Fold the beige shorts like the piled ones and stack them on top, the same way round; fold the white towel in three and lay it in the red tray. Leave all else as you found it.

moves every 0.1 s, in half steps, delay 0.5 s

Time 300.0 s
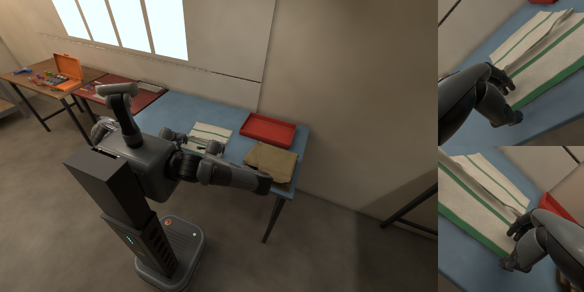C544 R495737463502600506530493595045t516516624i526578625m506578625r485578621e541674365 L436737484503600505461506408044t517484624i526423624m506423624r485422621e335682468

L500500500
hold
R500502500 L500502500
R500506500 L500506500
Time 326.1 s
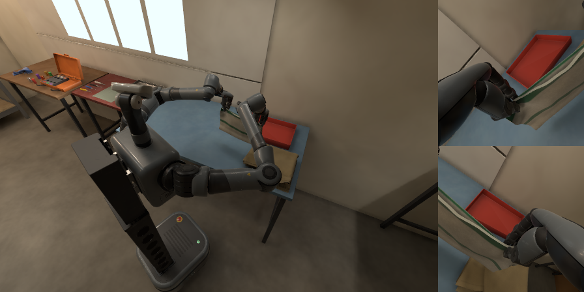C544 R555671459500600500559500581002t515534623i524551625m506554625r487548621e542650352 L513671496500600500425500434002t517468624i524450625m506450626r487452621e411653502

B506499426
B506499431
B506499436
Rm500488494 B505499441
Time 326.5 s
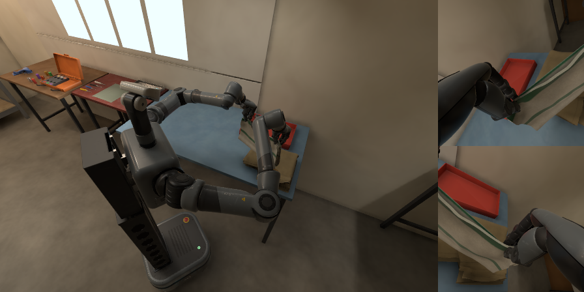C544 R574671423500600500577500564002t514534623i524551625m506554625r487548621e535650323 L543671470500600500411500454002t518468624i524450625m506450626r487452621e445653501

L499500502 B505499448
R499498502 B504499455
B503500463
R498498504 L498498504 B502500471
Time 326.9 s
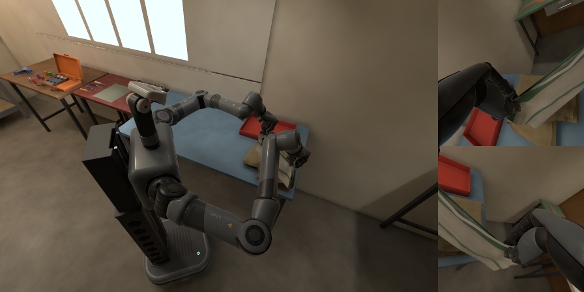C544 R583671388500600500589500545002t514535623i524551625m506555626r487548621e522650299 L564671441500600500403500476002t518468624i524449625m506451626r487452621e475653493

B502500479
L498500504 B501500488
R501500503 L498500504 B502500496
B509500500
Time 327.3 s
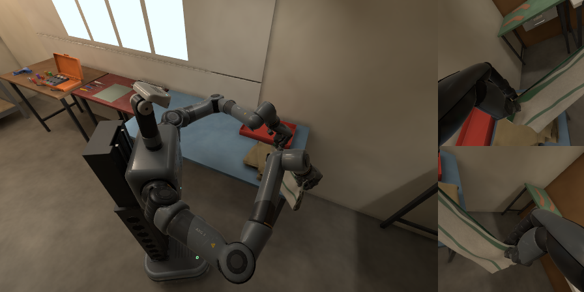C544 R585671362500600500596500530002t513535623i524551625m506555626r487548621e510650284 L574671417500600500400500492002t519468624i524449625m506451626r487452621e496653483

B520500501
L506504501500500500500 B533500501
R510506498499500502500 B544500502
R509506499 B551500502
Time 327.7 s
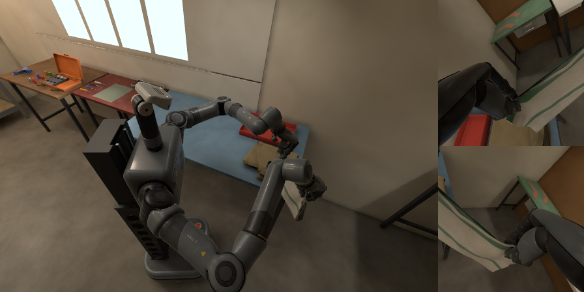C544 R584671351500600500597500523001t513535623i524550625m506555626r487548621e505650279 L577671407500600500400500499002t519468624i524449625m506451626r487452621e503653478

B555500502
B558500502
B556500501
B551500501
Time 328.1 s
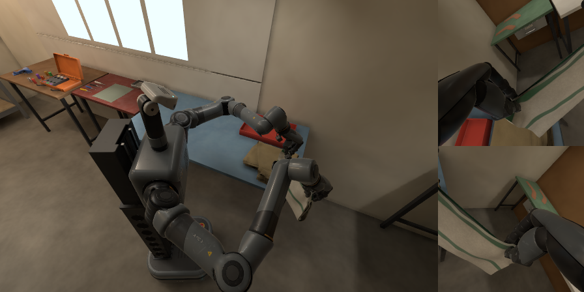C544 R591670351501600500597499523001t513535623i524550625m506555626r487548621e513650279 L584670407501600500400501499002t519468624i524449625m506451626r487452621e512653478

B544500500
B535500500
B523500500
hold
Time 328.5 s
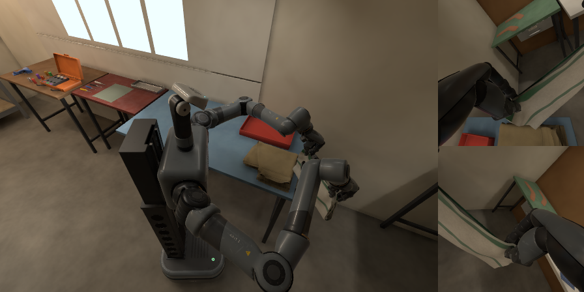C544 R616671352500600500597500523001t513535623i524550625m506555626r487548621e537650280 L609671408500600500400500499002t519468624i524449625m506451626r487452621e535653479

B502500504
B501500510
B502500521
R506504502 B503500532
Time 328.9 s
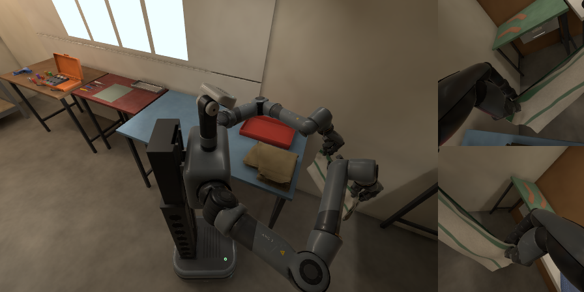C544 R637671352500600500597500523001t513535623i524550625m506555626r487548621e557650280 L630671408500600500400500499002t519468624i524449625m506451626r487452621e555653480

L504504506 B505500543
R499500506 L499500506 B506500551
B506500558
B506501564
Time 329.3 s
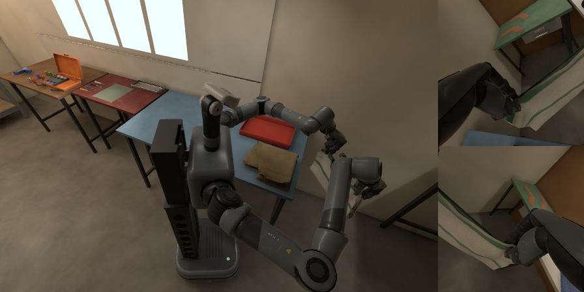C544 R639670355500600500597500525001t513535623i524550625m506555626r487548621e561650282 L631670411501600500400501497002t519468624i524449625m506451626r487452621e556653481

B507501570
L499500502 B508501575
R501500503 B509501578
B509501581
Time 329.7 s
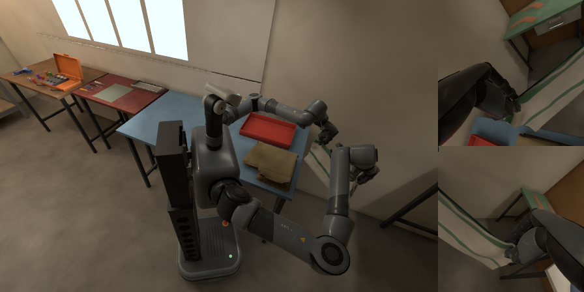C544 R643671375500600500593500536001t513535623i524551625m506555626r487548621e575650293 L629671429500600500401500485002t519468624i524449625m506451626r487452621e545653490

R497498501 B509501581
L498498499500498500500 B509501580
L498498499 B508501577
B508501574
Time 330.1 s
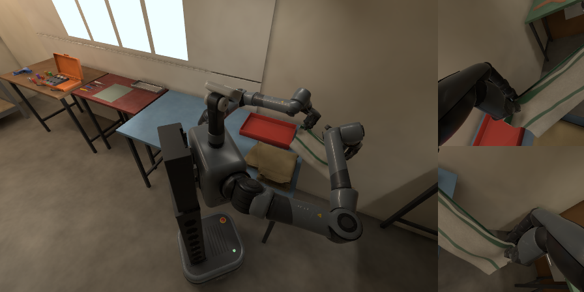C544 R644671409500600500584500555001t514535623i524551625m506555626r487548621e594650315 L618671460500600500406500465002t518468624i524449625m506451626r487452621e524653502

B508501569
B507501564
B506501557
B505501549
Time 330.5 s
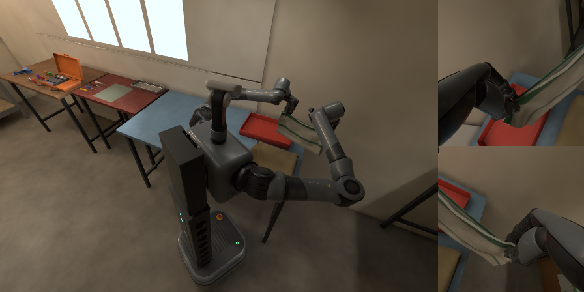C544 R635671450500600500568500573001t514535623i524551625m506555626r487548621e610650345 L598671492500600500418500443002t517468624i524449625m506451626r487452621e497653510

R502498496 L502498496 B504500540
B504500532
B503500523
B501500513
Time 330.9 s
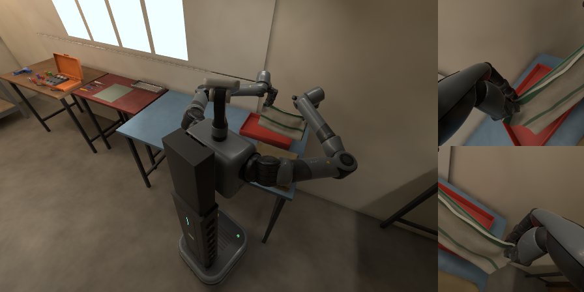C544 R620671482500600500551500586002t515535623i524551625m506555626r487548621e618650375 L575671516500600500432500426002t517468624i524449625m506450626r487452621e472653511

R502500496 L502500496500502500500
hold
R502498496 L502498496
hold
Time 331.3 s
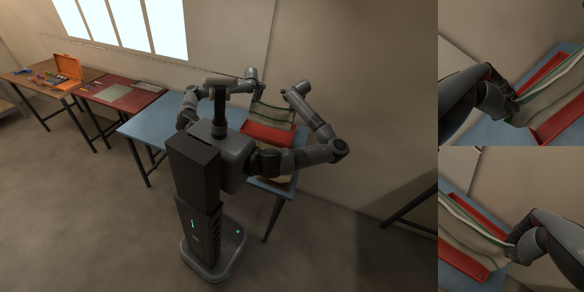C544 R608671500500600500539500592002t515535623i524551625m506555626r487548621e619650393 L558671527500600500443500418002t516468624i524450625m506450626r487452621e457653509

hold
hold
hold
hold
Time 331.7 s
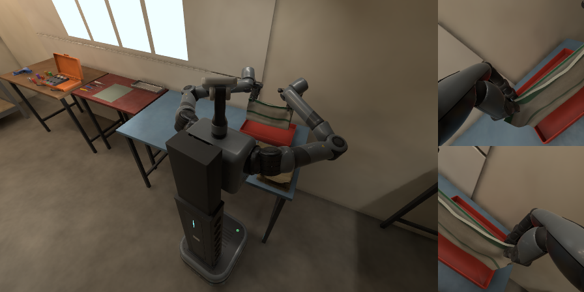C544 R605671502500600500537500593002t515535623i524551625m506555626r487548621e619650396 L556671528500600500444500417002t516468624i524450625m506450626r487452621e455653508

hold
hold
hold
hold
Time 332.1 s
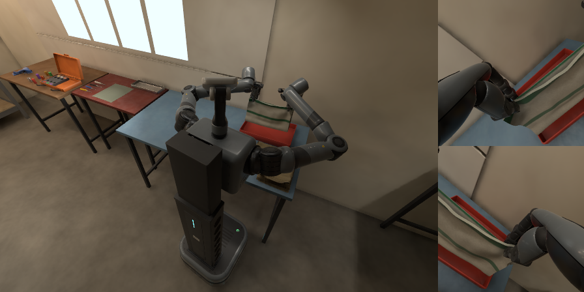C544 R606671502500600500537500593002t515535623i524551625m506555626r487548621e619650396 L556671528500600500444500417002t516468624i524450625m506450626r487452621e455653508

hold
hold
hold
hold
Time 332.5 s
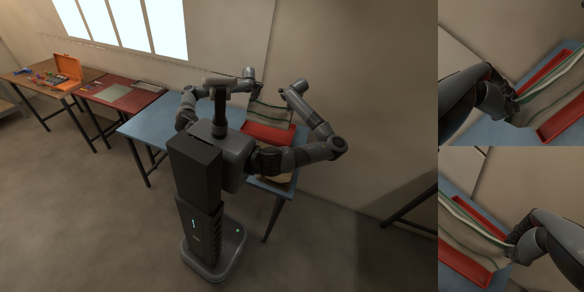C544 R606671502500600500537500593002t515535623i524551625m506555626r487548621e619650396 L556671528500600500444500417002t516468624i524450625m506450626r487452621e455653508

hold
hold
hold
hold
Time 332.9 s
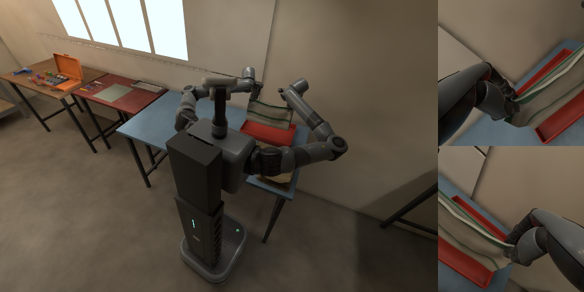C544 R606671502500600500537500593002t515535623i524551625m506555626r487548621e619650396 L556671528500600500444500417002t516468624i524450625m506450626r487452621e455653508

hold
hold
hold
hold
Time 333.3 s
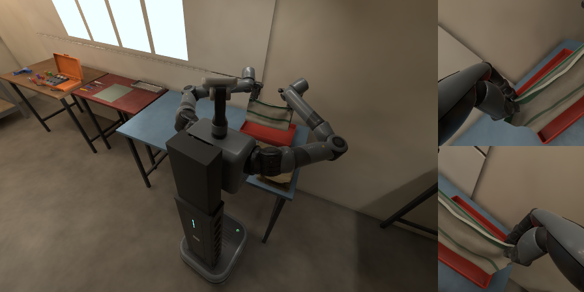C544 R606671502500600500537500593002t515535623i524551625m506555626r487548621e619650396 L556671528500600500444500417002t516468624i524450625m506450626r487452621e455653508

hold
hold
hold
hold
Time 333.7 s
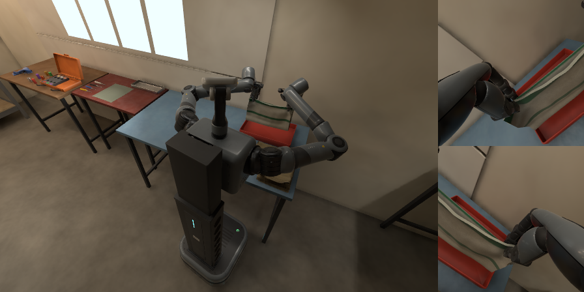C544 R606671502500600500537500593002t515535623i524551625m506555626r487548621e619650396 L556671528500600500444500417002t516468624i524450625m506450626r487452621e455653508

hold
R501506498 L501506498
R502516496 L500516496
R502524494500498500500 L501524492500498500500
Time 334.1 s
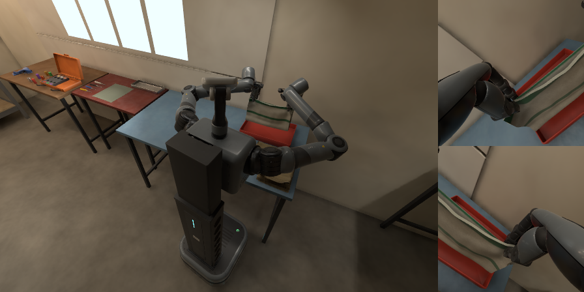C544 R606671502500600500537500593002t515535623i524551625m506555626r487548621e619650396 L556671528500600500444500417002t516468624i524450625m506450626r487452621e455653508

R502530494 L501530492
R505534493 L502534490500498500500
R505534493500498500500 L502534490
R502534494 L502534490500498500500
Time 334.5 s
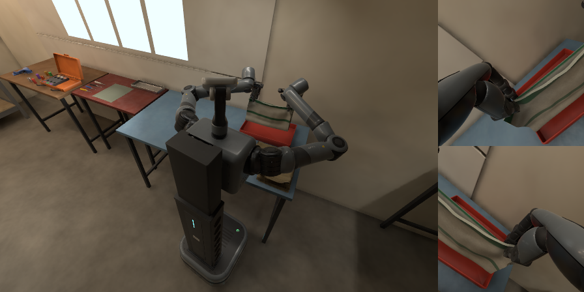C544 R606671502500600500537500593002t515535623i524551625m506555626r487548621e619651395 L556671528500600500444500417002t516468624i524450625m506450626r487452621e455654508

R502534494 L502534490
R503534493500498500500 L502534490500498500500
R502534494 L501532492
R504534495500498500500 L501534492498498499500
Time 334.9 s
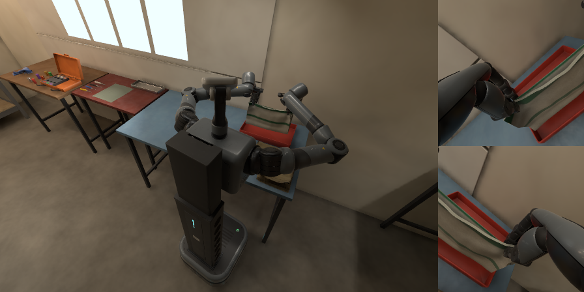C544 R606678501500600500536500593002t515535623i524551625m506555626r487548621e620653393 L556678526500600500445500417002t516468624i524450625m506450626r487452621e454657508

R502534496 L501534494498496499500
R501534498500498500500 L500534496
R501534498 L499534497500498500500
R501534498502498501500 L500536500e496508498
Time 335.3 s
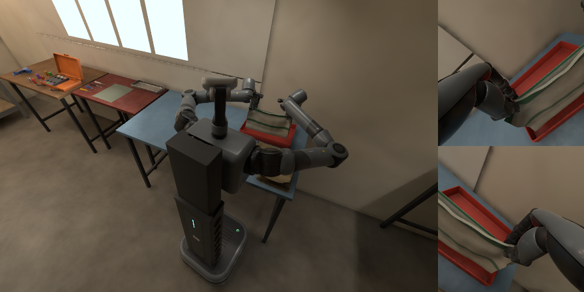C544 R607685500500600500535500594002t515535623i524551625m506554626r487548621e620657390 L557686524500600501446501416002t516468624i524450625m506450626r487452621e454660508

R499534502 L501534503
R502534505497500501500 L502532505499500502500
R506530511e497504512 L504530511497500503500
R508522521495500502500 L508524521497500503500
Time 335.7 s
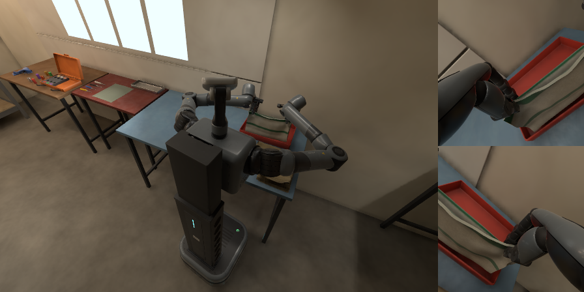C544 R608693499500600500534500594002t515535623i524551625m506554626r487548621e620660389 L557693523500600500447500415002t516468624i524450625m506450626r487452621e454664507

R512514527495500502500 L512516527495500502500
R513512530495500502500 L515512530495500502500
R513514530495500502500 L513512530497500503500
R514516528496500500500 L512516527497500503500
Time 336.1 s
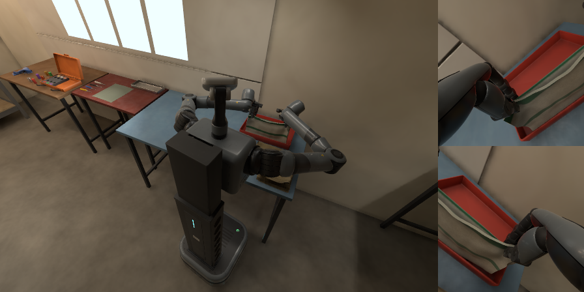C544 R608701499500600499533501594002t515535623i524551625m506554626r487548621e620663388 L557701523500600499448500415002t516468624i524450625m506450626r487452621e453666507

R512516527496498500500 L514518528495500502500
R512516527497498501500 L513518525495500502500
R512520527497500501500 L512518527497500503500
R510522526495500502500 L513520525497500501500
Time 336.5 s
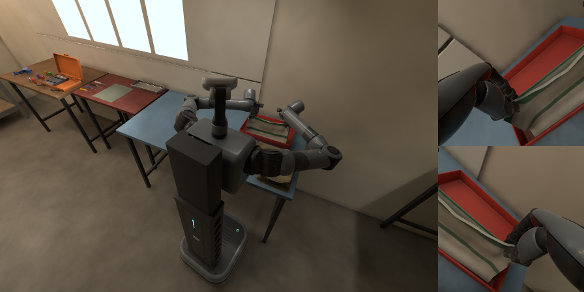C544 R611705505498600495533505594002t515535623i524551625m506554626r487548621e619664395 L560705529498600496448495415002t516468624i524450625m506450626r487452621e457667507

R511520524 L511522524497500501500
R509516519498500499500 L507518518497500501500
R507510514498500499500 L505510513
R504504506 L504504506
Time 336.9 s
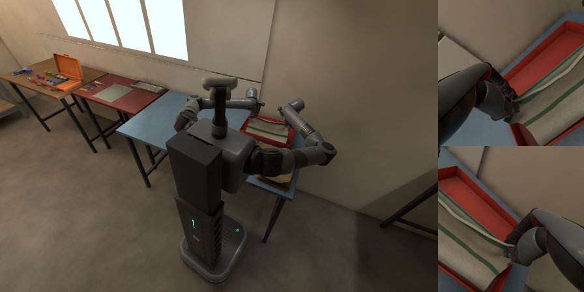C544 R613709511497600492533509594002t515535623i524551625m506554625r487548621e616665402 L563709535495600492448491415002t516468624i524450625m506450626r487452621e461668506

hold
hold
hold
hold
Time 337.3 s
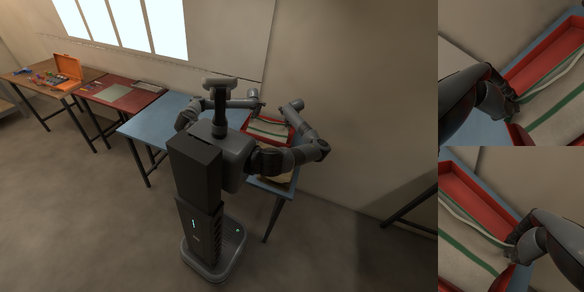C544 R616713516496599489533512594002t515535623i524551625m506554625r487548621e613666408 L565713540494599490448488415002t516468624i524450625m506450626r487452621e465669506

hold
R502502505 L500504504499500502500
R504506511499500502500 L502508510497500501500
R506512516497500501500 L507512514497500501500
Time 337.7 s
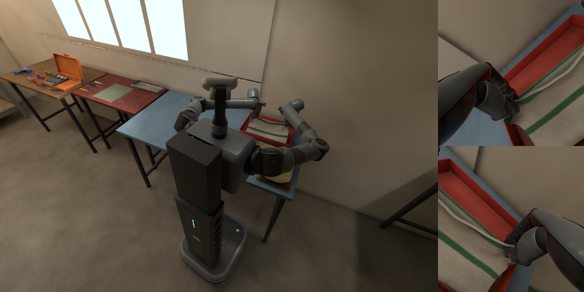C544 R616714517496599488533512594002t515535623i524551625m506554625r487548621e612666409 L566714541494599490448488415002t516468624i524450625m506450626r487452621e466669506

R507516518 L509516519497500501500
R507518520497500501500 L509518519497498503500
R509518519 L507518518
R509518519497500501500 L507520518497500501500
R507518518 L505522518
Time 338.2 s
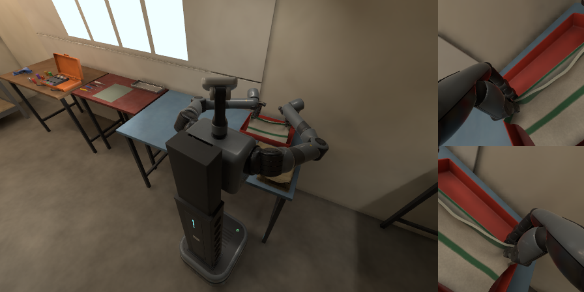C544 R617715518496599488533513594002t515535623i524551625m506554625r487548621e611666410 L566715542494599489448487415002t516468624i524450625m506450626r487452621e467670506

R505520518497500501500 L508522517497500501500
R506522516 L506522516497500503500
R509522515498500499500 L507522514
R507522514498500499500 L507522514499500502500
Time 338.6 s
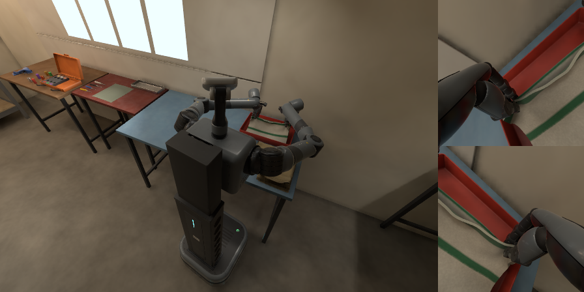C544 R619719522495599486533515593002t515535623i524551625m506554625r487548621e608667416 L568719546492599487449485415002t516468624i524450625m506450626r487452621e471670505

R505522513497500501500 L505524513
R505524513 L503524512497500501500
R505524513 L506526511
R504524511498500499500 L506524511
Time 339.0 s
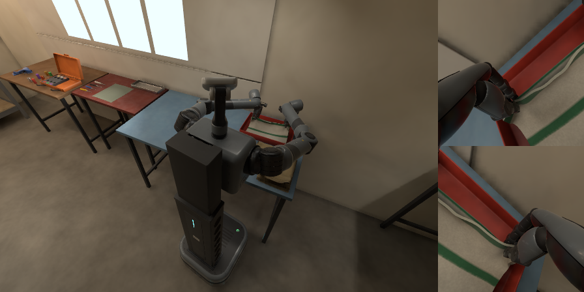C544 R620723526494599484533517593002t515535623i524551625m506554625r487548621e603668422 L569724550491598485449482416002t516468624i524450625m506450626r487452621e476671503

R505526509 L505526509499500502500
R503528508497500501500 L503526508
R498528506497498503500e438482543 L502522505
R500514504498500499500e443478536 L500516504498500499500
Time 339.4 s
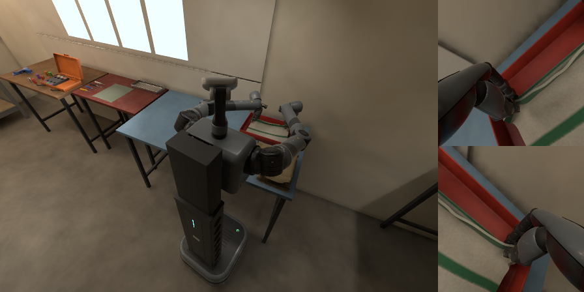C544 R622729529493598482533519593002t515535623i524551625m506554625r487548621e597668428 L571729553490598483449480416002t516468624i524450625m506450626r487452621e480672502

R507498503502502496500e468488523
Re490498509 L498508499
hold
hold
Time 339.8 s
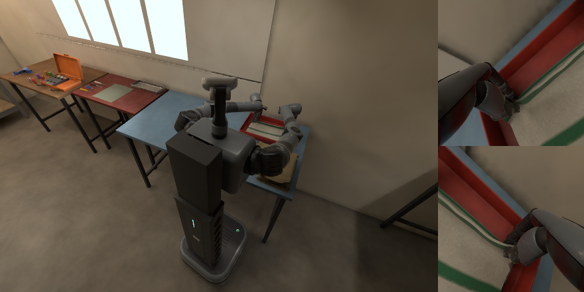C544 R623735531492598481533521592002t515535623i524551625m506554625r487548621e588669435 L572734555489598483449479416002t516469624i524450625m506450626r487452621e485674500

hold
R506496507505500498500t505528488i499484493m500491495r500502500e553498473 L497504501505500498500t504468488i499517493m500509495r500498500
R505496504511500496500t503512495i500498498m500502498r499511502 L500502500511500496500t502485495i500499499m500495498r499492500e474502510
R501498494512500497500t502492500i502517501m500514500r498522502 L501500498511498494500t501505499i502481502m500484500r498477501
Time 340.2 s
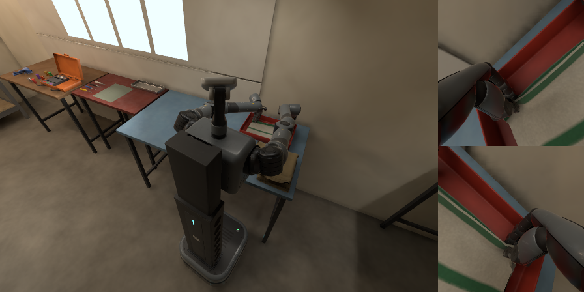C544 R623736531493598481533521592002t515535623i524551625m506554625r487548621e580665440 L572736556489598482449479417002t516469624i524450625m506450626r487452621e486674499

R499496493512498497500t502483500i502521500m500519500r498525501 L499496497511500494500t501514499i502476500m500474501r498474501
R497492497512498497500t502480500i502520499m500516499r499515499 L496494498512500492500t501518500i502477499m500479499r498481500
R496490500513500495500t500486500i501514498m500511499r499507498 L497492501512500492500t500513500i501487498
R498492499515500496500t500495500i501506499r500504499 L498492499512500492500t500505500i500496499m500497498r500497499
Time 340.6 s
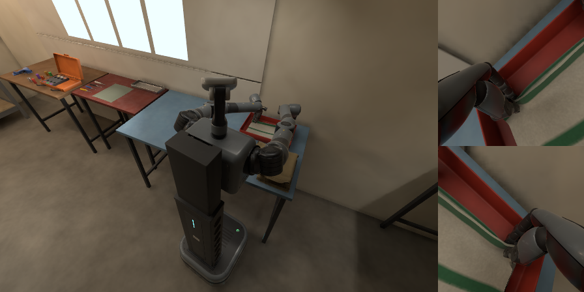C544 R623735532494598482533519592002t515535623i524551625m506554625r487548621e585665438 L572736556490598484449481416002t516469624i524450625m506450626r487452621e485674499

R501494498512500497500i500502500m500502500 L501492498511500494500t499500500
R501498498507500499500t500501501 L501496498506500496500t500499500m500501500
hold
hold
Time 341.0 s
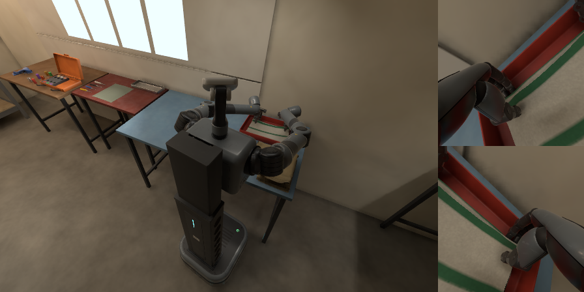C544 R623734532497600491533509594032t517522623i526570625m506572625r485572622e599664427 L572735556495600492448491415034t517478623i526428625m506427626r485427622e479675501

hold
hold
R501492498 L499492497
R499482497 L498484499
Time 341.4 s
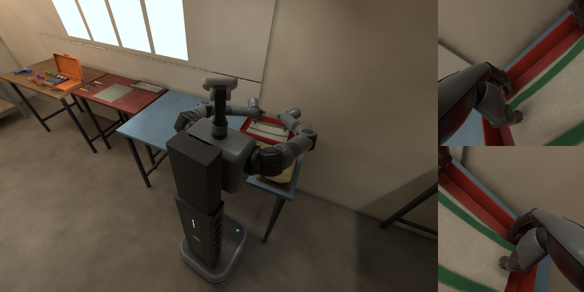C544 R623733532500600500533500594043t517517623i526576624m506576624r485576621e604664422 L572734556499600500448499415043t517483623i526424624m506424624r485425621e475676502

R499474497503500499500 L498474499503500499500
R499468497 L499468497
R499466497503500499500 L499464497503500499500
R500466496 L499464497
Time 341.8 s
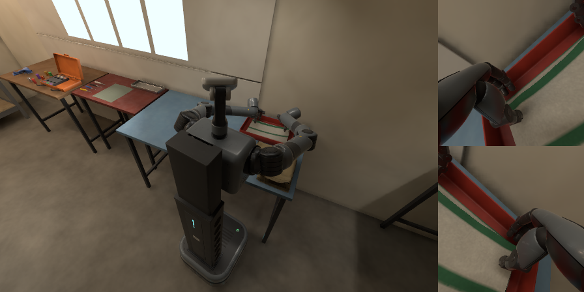C544 R623733532500600500533500594042t517517624i526576624m506576624r485576621e604664422 L572734556499600500448499415042t517482623i526424624m506424624r485424621e475676502

R500468496502500501500 L499466497501500498500
R500468496502500501500 L496466498502500496500
R499474497503500499500 L498472499
R498480499 L498482499
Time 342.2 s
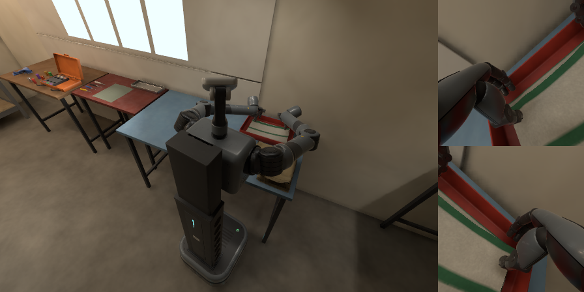C544 R623728532500600501533499594042t517517624i526576624m506576624r485576621e606662420 L572729556500600501448501415042t517482623i526424624m506424624r485424621e473675503

R498490499e502488501 L500490500502500501500
hold
L500500500
hold
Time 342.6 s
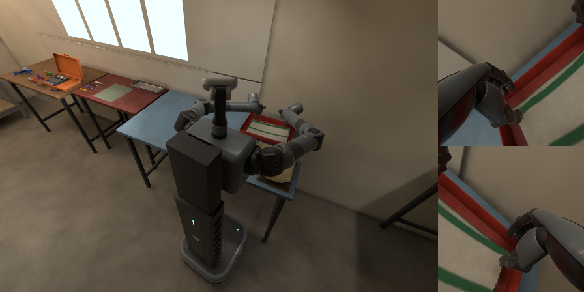C544 R623721531501600503533497594042t517517624i526576624m506576624r485576621e608659418 L572721555502600502448503415042t517482623i526424624m506424624r485424621e471673504

R499500497t500497499i500503500m500503500r500503500 L499498497t500503500i500497500m500497500r500496500
R498492490t500492499i501508500m500508500r499509500 L492492494t500509500i501491500m500491500r499491500
R498484480t500486500i501514501m500514501r499514500 L481484488501502498500t500514500i501486500m500486500r499486500
R495474467503498499500t500483500i502517500m500517500r499516500 L471474481t500518500i502483500m500483500r499484500e461490509
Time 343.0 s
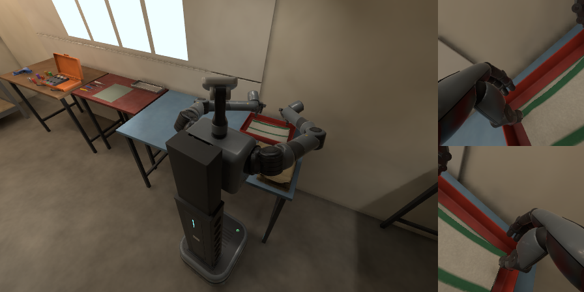C544 R623718531501600504533496594042t517517624i526576624m506576624r485576621e609656417 L572718555502600503448504415042t517482623i526424624m506424624r485424621e471671504

R492468457t500482500i502518500m500518500r498517500 L465466476503500499500t500518500i501485500m500482500r498482500e450482509
R493464456502500501500t500482498i501513499m500518499r499514500 L462462473503500499500t500517499i502484499m500483500r499485500e451486507
R493464456504500502500i501508499m500512500 L462464473503502499500t500512498i501489499m500488500e453490504
R493466456503498499500i501506499r499507499 L461466474r499494500e454488502
